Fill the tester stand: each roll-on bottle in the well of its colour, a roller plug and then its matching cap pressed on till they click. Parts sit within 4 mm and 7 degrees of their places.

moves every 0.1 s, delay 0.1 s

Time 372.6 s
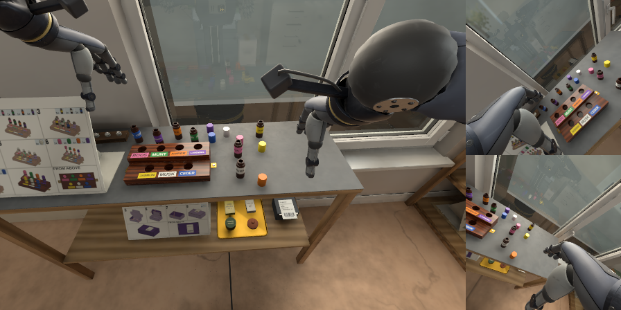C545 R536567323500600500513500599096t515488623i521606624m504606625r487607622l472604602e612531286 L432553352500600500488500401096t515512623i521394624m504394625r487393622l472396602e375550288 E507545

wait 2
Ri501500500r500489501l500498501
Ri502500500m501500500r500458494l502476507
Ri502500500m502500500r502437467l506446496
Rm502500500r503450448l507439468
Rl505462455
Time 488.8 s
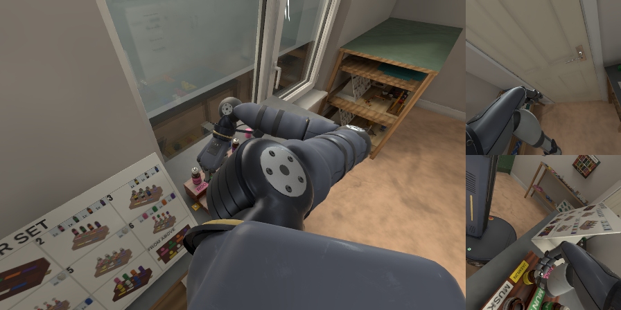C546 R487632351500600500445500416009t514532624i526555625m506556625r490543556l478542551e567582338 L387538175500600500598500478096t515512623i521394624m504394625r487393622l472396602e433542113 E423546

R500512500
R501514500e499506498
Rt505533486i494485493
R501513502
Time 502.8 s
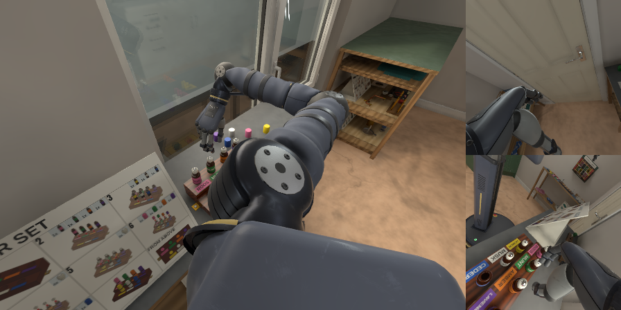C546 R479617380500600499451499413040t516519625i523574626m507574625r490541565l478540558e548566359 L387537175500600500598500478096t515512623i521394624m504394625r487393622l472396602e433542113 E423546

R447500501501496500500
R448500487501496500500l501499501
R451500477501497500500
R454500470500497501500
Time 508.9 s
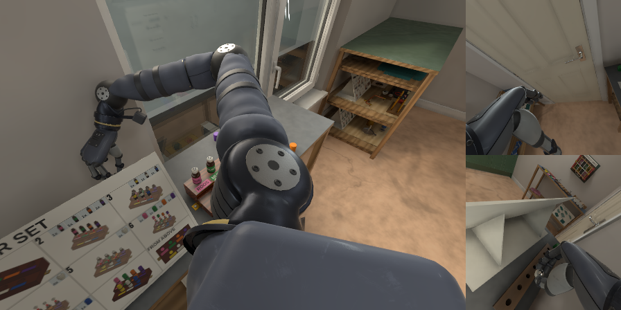C546 R419615347500600500456500410010t514532625i524557626m506558625r490542556l478542551e505550370 L387538175500600500598500478096t515512623i521394624m504394625r487393622l472396602e433542113 E423546

R539500538
R540500538501501499500
R541500537501502499500
R541500536500503499500
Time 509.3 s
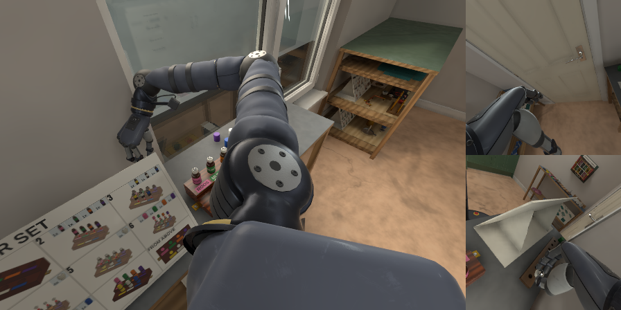C546 R434615361499600500455500411010t514532625i524557626m506558625r490542556l478542551e517553370 L387538175500600500598500478096t515512623i521394624m504394625r487393622l472396602e433542113 E423546

R542500534500507499500
R543500533500511500500e535513490
R545500531500512500500e537515487
R546500528500512499500e535516485
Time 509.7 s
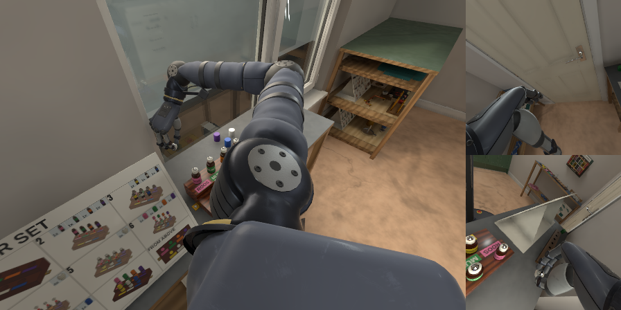C546 R455615378499600500444499417010t514532625i524557626m506558625r490542556l478542551e537560365 L387538175500600500598500478096t515512623i521394624m504394625r487393622l472396602e433542113 E423546

R549500522500512499500e535514483
R551500515500512500500
R553500505500513500500
R554500496500513499500
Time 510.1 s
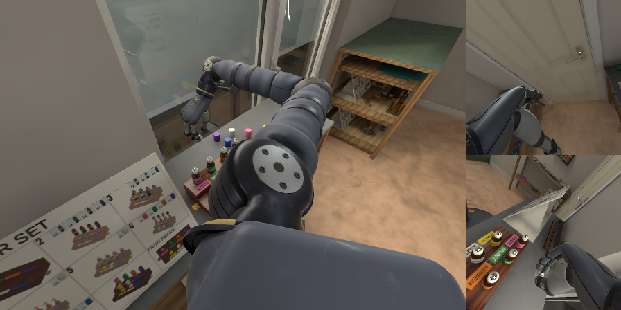C546 R476615387499600500430499429010t514532625i524557626m506558625r490542556l478542551e553565355 L387538175500600500598500478096t515512623i521394624m504394625r487393622l472396602e433542113 E423546

R553499487500512499500
R550500481500512499500e541510459
R546506478500512500500
R541513478500511500500
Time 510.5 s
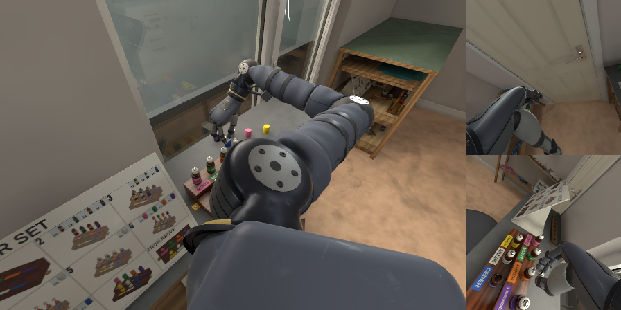C546 R498615381500600500418500443010t514532625i524557626m506558625r490542556l478542551e571570338 L387538175500600500598500478096t515512623i521394624m504394625r487393622l472396602e433542113 E423546

R529519483500510500500
R517522489500507500500
R507518496500504499500
R501511500i497486495m500492497r500501499
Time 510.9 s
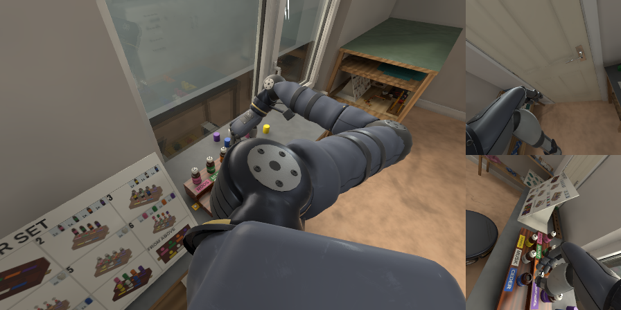C546 R510624374500600500411500455010t514532625i524557626m506558625r490542556l478542551e578572327 L387538175500600500598500478096t515512623i521394624m504394625r487393622l472396602e433542113 E423546

R499505500
hold
R500500500
hold
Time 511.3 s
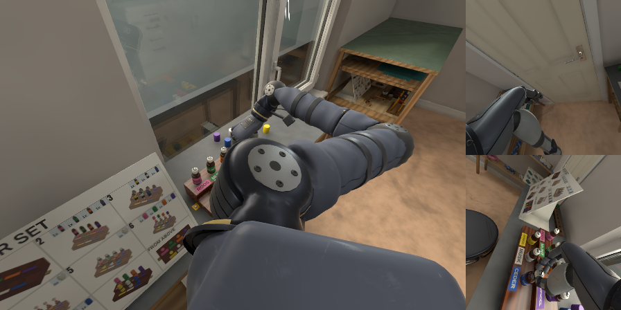C546 R510626374500600500411501455010t514532625i525557626m506558626r490543556l478542551e578572327 L387538175500600500598500478096t515512623i521394624m504394625r487393622l472396602e433542113 E423546

hold
hold
R501505501t505530487i495482492m500488494
R501510501t506534485i495480491m499486493
R500511500t506534484
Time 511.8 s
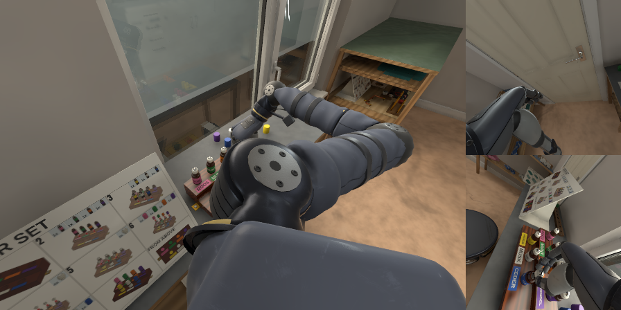C546 R510626375501600500411501455010t514532624i524557627m506558625r490543556l478542551e578572327 L387538175500600500598500478096t515512623i521394624m504394625r487393622l472396602e433542113 E423546

R500511500m499486492
R500511500i496479490
R500512500e499499502
R500512500e500496502
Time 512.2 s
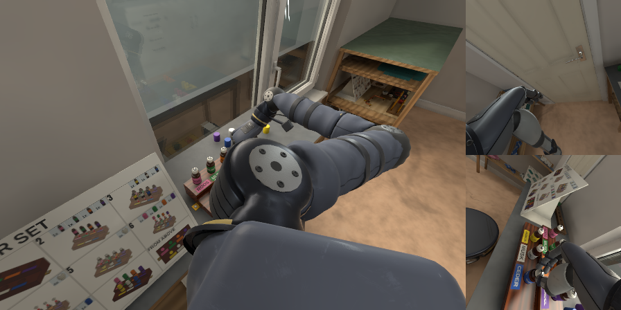C546 R510632375500600500411500455009t515533624i522558627m504557625r490543556l478542551e577573328 L387538175500600500598500478096t515512623i521394624m504394625r487393622l472396602e433542113 E423546

R501514500e500496502
R501514501t504534485i499480491m501486493e500498501
hold
hold
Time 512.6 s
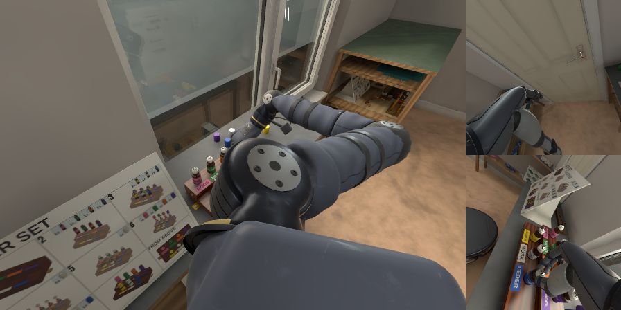C546 R509633376500600501411500455009t515532624i524556626m505557624r490543556l478542551e577572330 L387538175500600500598500478096t515512623i521394624m504394625r487393622l472396602e433542114 E423546

Rt504534485i492487495
R502511500t503526490i493491496m500490496
R502509501t501509498i498496499m500496499
R502506501t500499500i502498499m501500500
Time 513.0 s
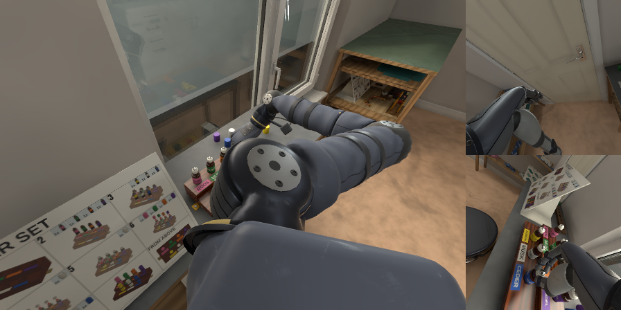C546 R509633376500600501411500455008t515532624i526554626m505557623r490543556l478542551e577572330 L387538175500600500598500478096t515512623i521394624m504394625r487393622l472396602e433542114 E423546

R502503501t500497500i502500499m500502500
R501501501499500500500t500497500i502502499m500503501
R501499500t500496500i501503499m500505501
R501496499t500490500i501517500m500517503r500500503l500500503
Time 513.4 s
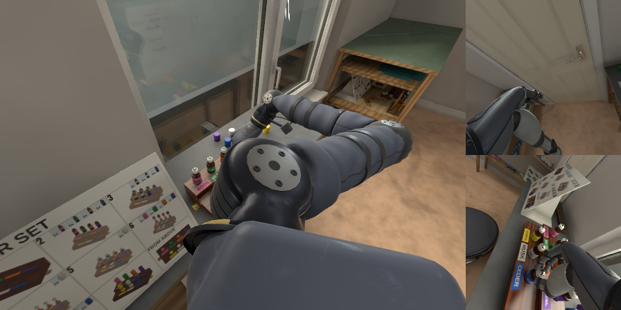C546 R510633375500600500411500455012t515529624i529555624m505557622r490543556l478542551e577571328 L387538175500600500598500478096t515512623i521394624m504394625r487393622l472396602e433542113 E423546

R501487499i496522500m501520502r500499504l500499503
R500476502500502500500t500494500i497515501m501512501r500498507l501498506
R502469513500508500500i496505501m501502501r500499504l500499504
R504467526500514500500i497499501r500501504l500500503
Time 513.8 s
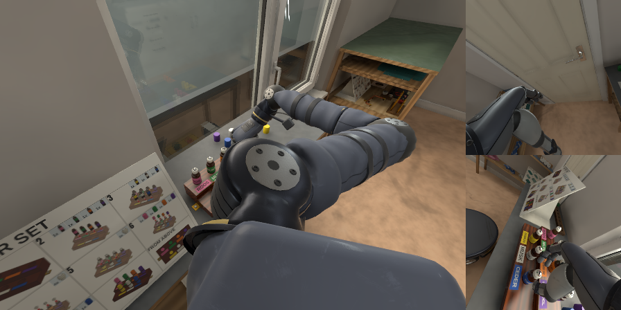C546 R510626376500600500410500457040t515520624i527575625m506576625r490541562l479540556e578568328 L387538175500600500598500478096t515512623i521394624m504394625r487393622l472396602e433542113 E423546

R505477539500517500500m500498500r500500502l500500502
R506490548500517500500r500500502
R507497552500517500500
R507500553500518500500r500499501l500500501
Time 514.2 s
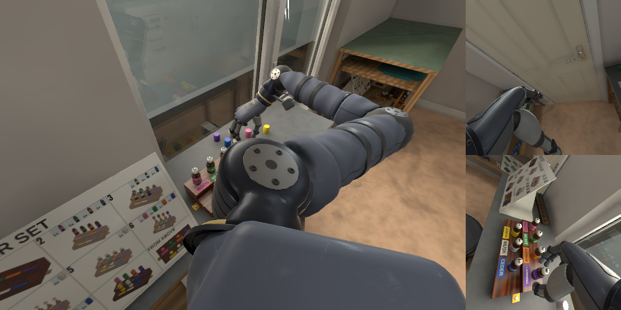C546 R512617391500600500403500478039t515519624i524573626m506574625r490541564l478540558e576566333 L387538175500600500598500478096t515512623i521394624m504394625r487393622l472396602e433542113 E423546

R507502553500518500500r500499501
R507505552501518500500
R506512550501518499500r500500501l501499501
R506521547501518499500
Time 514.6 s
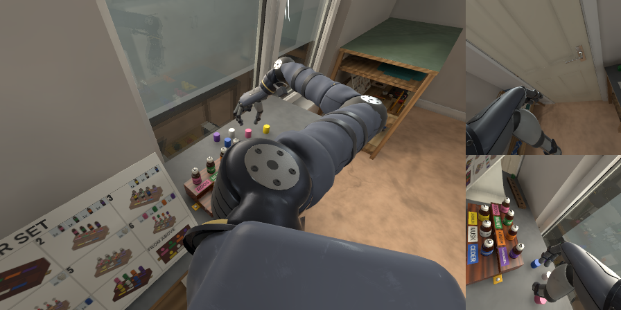C546 R515619416499600499400499508039t515519624i524573626m506574625r490540565l478540559e565566346 L387538175500600500598500478096t515512623i521394624m504394625r487393622l472396602e433542113 E423546

R505531540501518500500
R505537532501517500500
R503535520501514499500
R501530510501510499500
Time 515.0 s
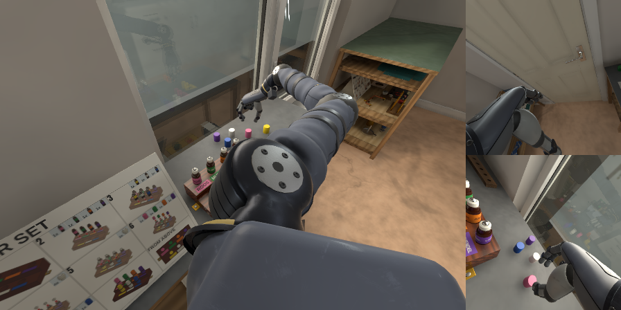C546 R518632431499600499405500533039t515519624i524573626m506574625r490540566l479539560e557570352 L387538175500600500598500478096t515512623i521394624m504394625r487393622l472396602e433542113 E423546

R500521503501506499500
R501511500
R500505499
hold
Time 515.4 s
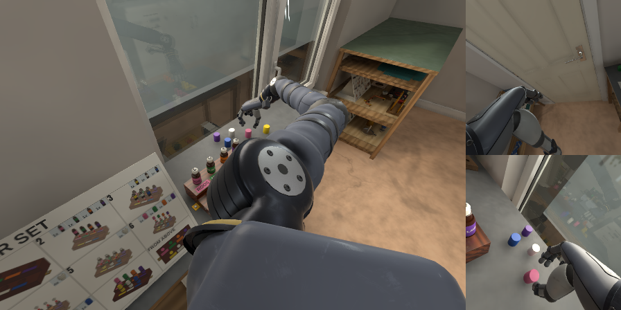C546 R518639433500600500408500540039t515519624i524573626m506574625r490540566l479539560e556573352 L387538175500600500598500478096t515512623i521394624m504394625r487393622l472396602e433542113 E423546

R500500500
hold
hold
R500509500t500504500i500495500m500496500
R500517501t500505500i500494500
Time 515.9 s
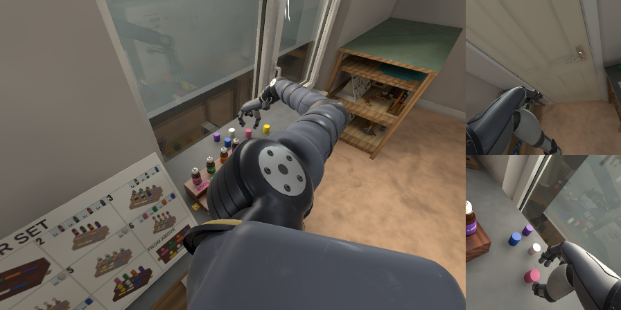C546 R518640433500600500408500539039t515519624i524573626m506574625r490540566l479539560e556573352 L387538175500600500598500478096t515512623i521394624m504394625r487393622l472396602e433542113 E423546

R500519501t500505500i500494500m500495500
R500516500t500504500i500494500m500495500
R500512500t500504500i500494500m500496500
R500507500t500504500i500494500m500495500
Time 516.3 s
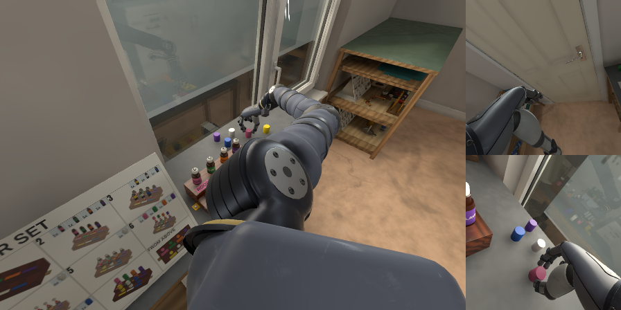C546 R518648433500600500408500539025t515525624i524564626m506567625r490540566l479539560e553577352 L387538175500600500598500478096t515512623i521394624m504394625r487393622l472396602e433542113 E423546

Rt500499500i500499500m500495500
Rt500506499i499496499m500498500
Rt501518495i498491497m500495497r500500497l500500498
Rt503528490i498487495m499491495l501500497
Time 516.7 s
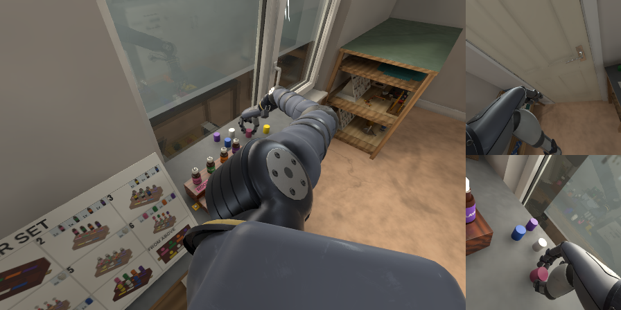C546 R518648433500600500408500539022t515526624i524562626m506565625r490540566l479539559e553578353 L387538175500600500598500478096t515512623i521394624m504394625r487393622l472396602e433542113 E423546

Rt503529490i498486495m499488495r500500497
Ri498485495m499487495r500500497l501501497
R500499500r500500497
R500489500500499500500r500500497l500500498
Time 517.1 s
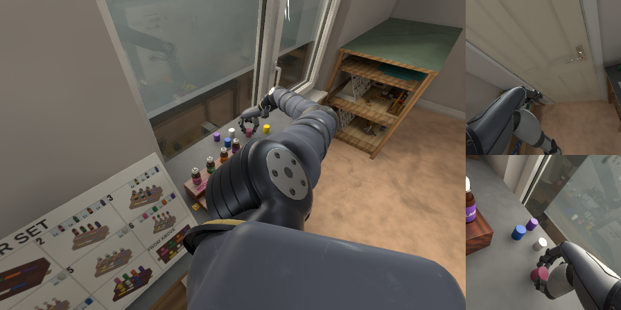C546 R518648433500600500408500539020t515528624i525561626m506565625r490540561l479540556e553578353 L387538175500600500598500478096t515512623i521394624m504394625r487393622l472396602e433542113 E423546

R499477499500497500500t503528490r500500497l500500498
R497464495500493500500
R494455489500489500500i497487495r500501497l500501498
R489453482500486501500
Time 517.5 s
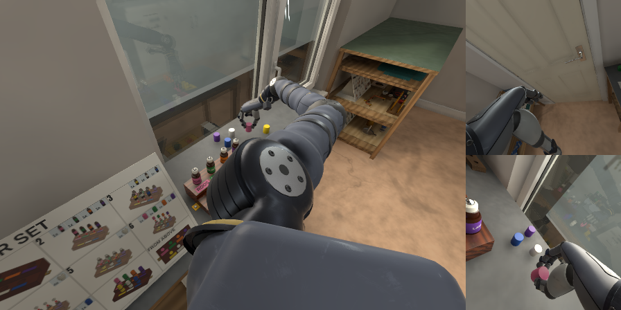C546 R516634431501600500405500530020t515528624i525561625m505565625r490540558l479540553e557571352 L387538175500600500598500478096t515512623i521394624m504394625r487393622l472396602e433542113 E423546

R485457476500485501500
R481463471499485500500r499501499l500501499
R479468467499486500500
R476474463500486500500
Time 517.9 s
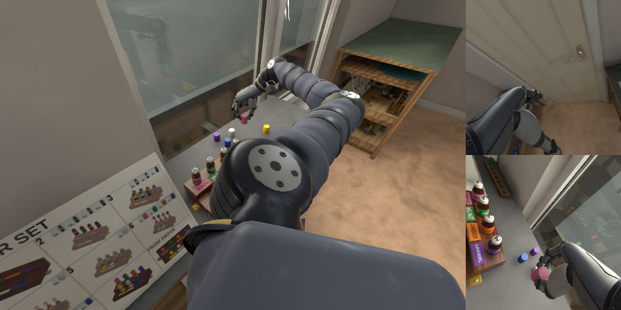C546 R509618419500600500400500509020t515528624i525561625m505565625r490542557l478541552e563565348 L387538175500600500598500478096t515512623i521394624m504394625r487393622l472396602e433542113 E423546

R474479459500486500500r500501499l500501499
R473485457499485500500
R473491457499485501500
R472497457499486501500
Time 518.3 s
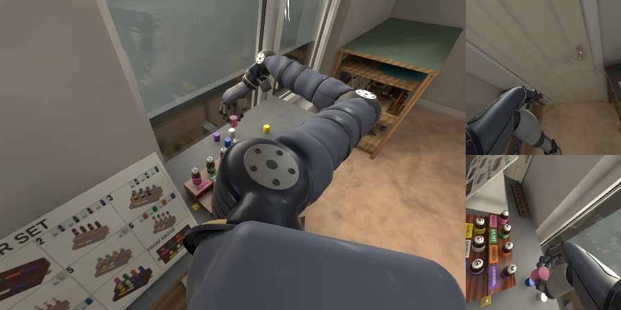C546 R499611403501600501401501489020t515528624i525561625m505565625r490542556l478542551e566564345 L387538175500600500598500478096t515512623i521394624m504394625r487393622l472396602e433542113 E423546

R472499456499486500500
R472500456499486500500
R472500456499486500500
R471500456499486501500
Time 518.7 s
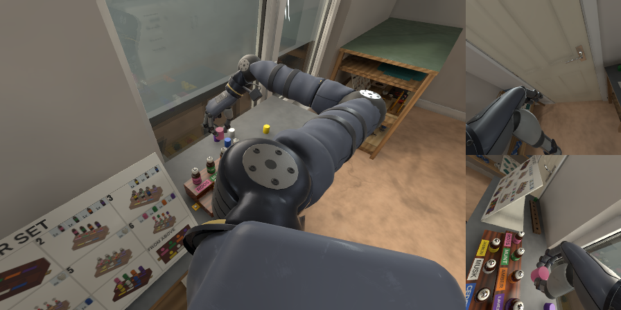C546 R485610382501600500406501466020t515528624i525561625m505565625r490542556l478542551e568563344 L387538175500600500598500478096t515512623i521394624m504394625r487393622l472396602e433542113 E423546

R472500456499485501500e494503506
R473501457500486500500
R474502459500487500500
R478504466499489500500
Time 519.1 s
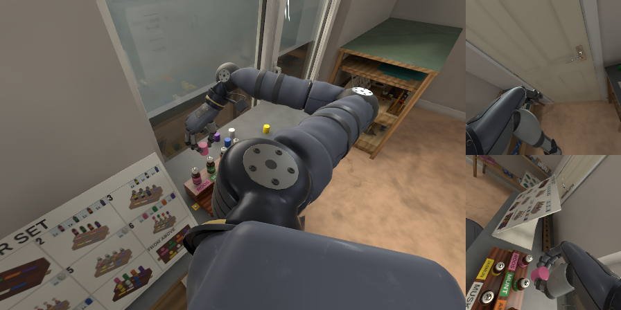C546 R474611363500600501415501447020t515528624i525561625m505565625r490542556l478542551e564562347 L387538175500600500598500478096t515512623i521394624m504394625r487393622l472396602e433542113 E423546

R484506475499491500500
R491507487
R497507496500498501500
hold
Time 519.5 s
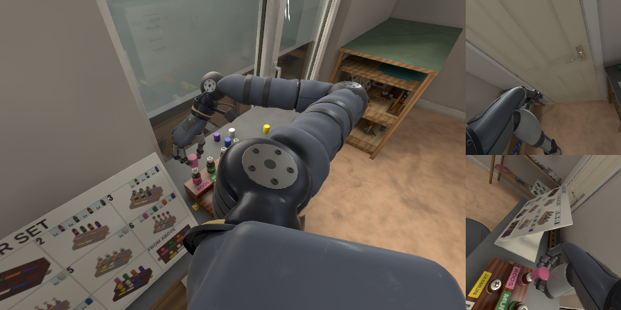C546 R469614356500600500420500440020t515528624i525561625m505565625r490542556l478542551e561561350 L387538175500600500598500478096t515512623i521394624m504394625r487393622l472396602e433542113 E423546

R501501500
hold
hold
hold
R501507499t505538482i496480491m500481491r500501500
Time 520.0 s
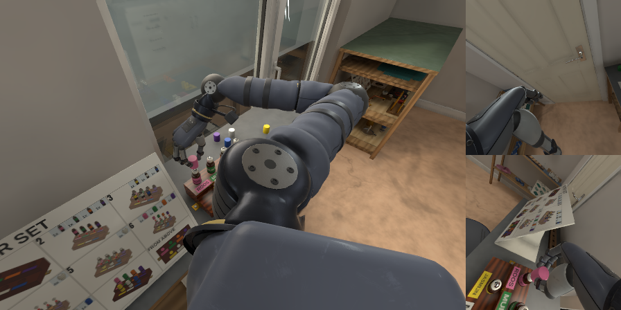C546 R469614356500600500420500440020t515528624i525561625m505565625r490542556l478542551e561562350 L387538175500600500598500478096t515512623i521394624m504394625r487393622l472396602e433542113 E423546

R501514498t506543478i495478490m500479489
R501517498t506544477i495476489m500477488e499504500
R500518500
R500518501t506545476i501476490m498478490
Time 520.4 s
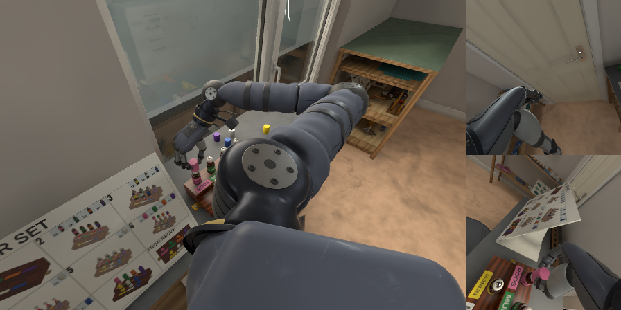C546 R469620355500600500420500440002t516539621i519553623m508559622r490543556l478542551e561562350 L387538175500600500598500478096t515512623i521394624m504394625r487393622l472396602e433542113 E423546

R500518500t505525487i501486494m497490497
R500517500t504523488
R501517503t500492506i503502502m498507505r500497510l501497509
R501511503t499490507i499501503
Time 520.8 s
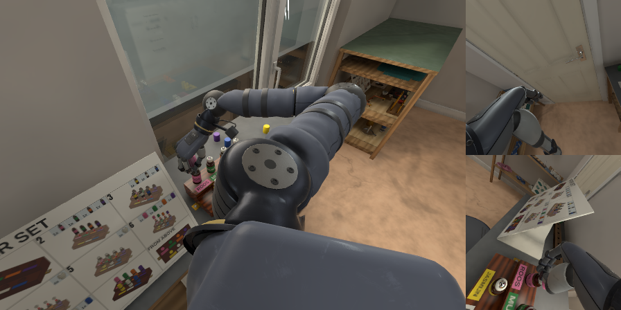C546 R469626356500600500420500440000t516550618i525551623m506553621r490543556l478542551e560562351 L387538175500600500598500478096t515512623i521394624m504394625r487393622l472396602e433542114 E423546

Rt499491506i498500502
Rt498493505i498495500
Rt500507497i497489495m499490496r500500499l500500499
Rt503524485i494480490m499481491r500500497l500500497
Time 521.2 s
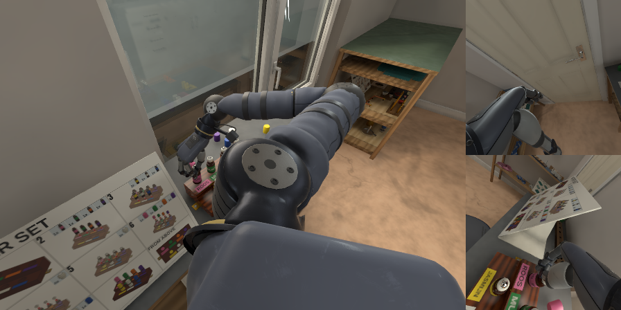C546 R470628355500600500420500440000t517549622i525555627m506561625r490540566l479539560e560562351 L387538175500600500598500478096t515512623i521394624m504394625r487393622l472396602e433542114 E423546

Rt505534475i492474486m498477488l501500497
Rt504529481i493478489m498481490r500500497l501501497
Rt503522486i494482492m497484492r500500497
R501500501500500500500t503518490i495486494m498487494l500500498
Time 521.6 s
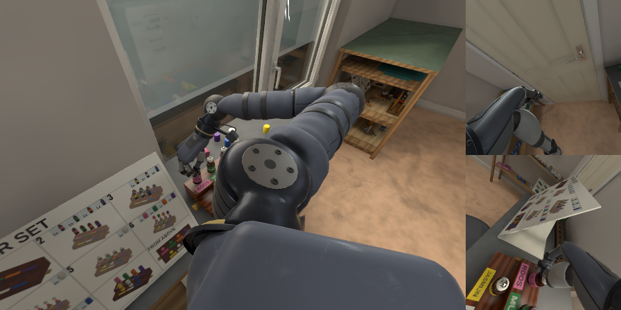C546 R470628355500600500420500440000t516553620i524550625m507556624r490540563l479539557e560562351 L387538175500600500598500478096t515512623i521394624m504394625r487393622l472396602e433542113 E423546

Ri496484493r500500497l500500498
Rt505519488i497482491m500487493r500501498l500500498
Rt506521488i499480491m500486493l500501498
Rt506521487r500501499
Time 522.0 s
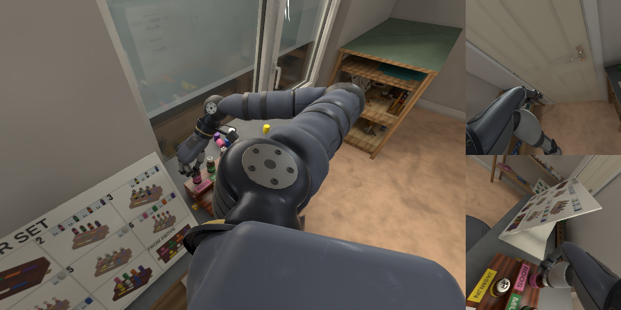C546 R470628355500600500420500440000t513553620i520553626m505556624r490540559l479540554e560562351 L387537175500600500598500478096t515512623i521394624m504394625r487393622l472396602e433542113 E423546

Rt505518490i497485493m501487494r500501499
Rt504519489m498487493
Rt502511493i497491495m498491495r500500501l500500501
R500499502t500490501i497507500m499503498r499500503l501499504
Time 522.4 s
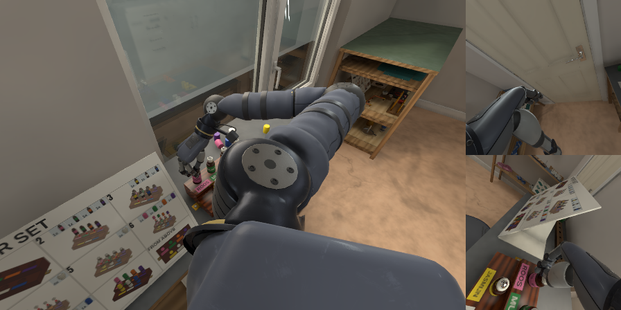C546 R469628355500600500420500440000t516554620i526546624m507556625r490542558l479541553e560562351 L387537175500600500598500478096t515512623i521394624m504394625r487393622l472396602e433542113 E423546

R500498502t500472505i499522503m501513501r500499504l500499503
Rt500469505i500521502m501514501
R500498502i501519502m501511502r500500502l500500502
R500498502t498478503i500508500r500500502
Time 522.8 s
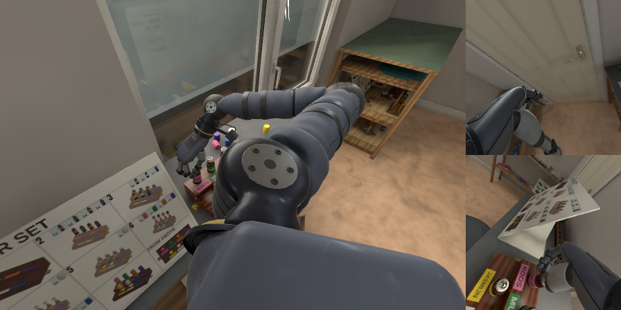C546 R469627355500600500420500440010t517540622i524563626m506567625r490541562l478540556e560562351 L387538175500600500598500478096t515512623i521394624m504394625r487393622l472396602e433542113 E423546

R500486501t499492501r500500502
R501473500t499499500r500500502l500500502
R503474502r500500502
R505484507t500503500
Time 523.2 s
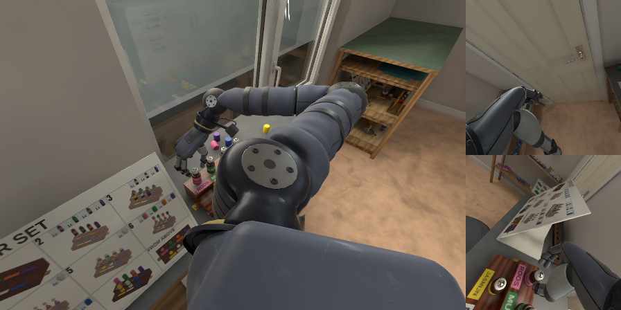C546 R470620355500600500420500440035t515521624i524571625m507571625r490541565l478540558e562561350 L387537175500600500598500478096t515512623i521394624m504394625r487393622l472396602e433542113 E423546

R507495512l501499501
R509503515t500501500
R507509511
R503513504e499505500
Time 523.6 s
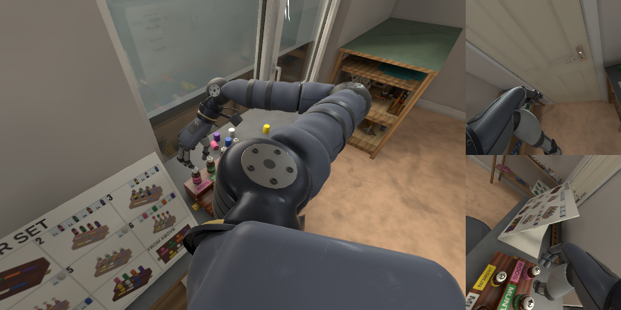C546 R473619360500600500420500440033t515523624i524571625m507571625r490541566l479539560e563561349 L387537175500600500598500478096t515512623i521394624m504394625r487393622l472396602e433542113 E423546

R500514500
R499514500
R500511500
hold
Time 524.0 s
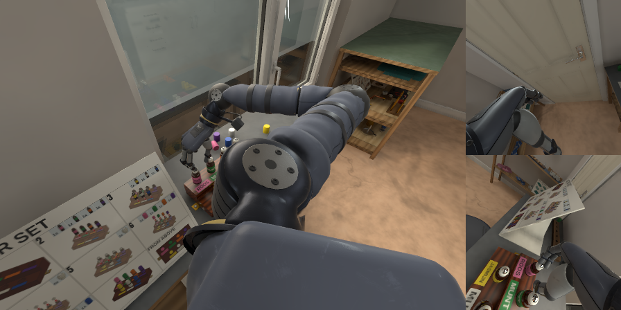C546 R472623361499600499420499440032t515523624i525570625m506569625r490541566l479539560e562563350 L387538175500600500598500478096t515512623i521394624m504394625r487393622l472396602e433542114 E423546

Ri499500501m500502501
Rm500503501
Rt500497500i499503501m500506501
R501499502i499504501m500507501
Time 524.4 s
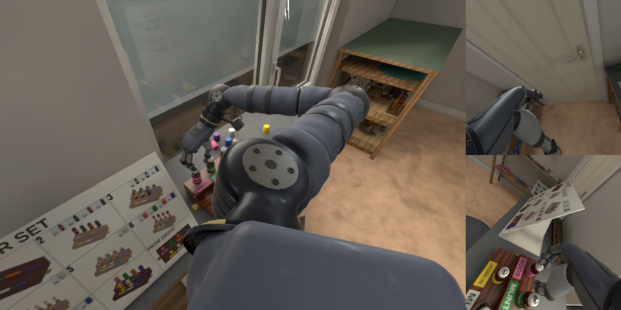C546 R472623361498600499420498440031t515523624i524570625m506569625r490541566l479539560e562563350 L387538175500600500598500478096t515512623i521394624m504394625r487393622l472396602e433542114 E423546

R501487503i499505501m501508501
R501479505i499503500
R502477509502501501500i500501500m500499500
R504483523504502503500i501499499
